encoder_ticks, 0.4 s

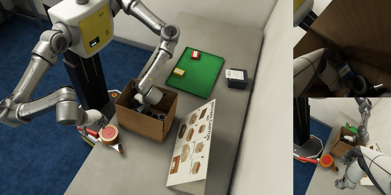R joints 16 72 7 121 106 -98 -41, 461 -424 1082, -2 -17 -98, 11 98 -17, 60, tips 12 13 134, 25 89 135, 6 89 136, -11 89 131. L joints 79 13 -87 82 113 -84 -118, 485 -88 866, 4 -12 -99, 96 -27 7, 45, tips 13 -19 134, 25 -81 135, 7 -80 135, -11 -79 131. Torso joints 782. Base. Camera 964 -682 1992, -36 48 -80, 81 59 -1
2231,2864,2127,3428,3253,928,1583,60,12,13,134,25,89,135,6,89,136,-11,89,131,2952,2192,1060,2980,3336,1095,702,45,13,-19,134,25,-81,135,7,-80,135,-11,-79,131,782,0,0,2048

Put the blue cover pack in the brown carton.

2231,2864,2127,3428,3253,928,1583,60,13,13,134,25,89,135,6,90,136,-11,89,132,2946,2190,1057,2978,3329,1099,700,30,14,-32,132,24,-74,134,7,-76,134,-11,-78,131,782,0,0,2048
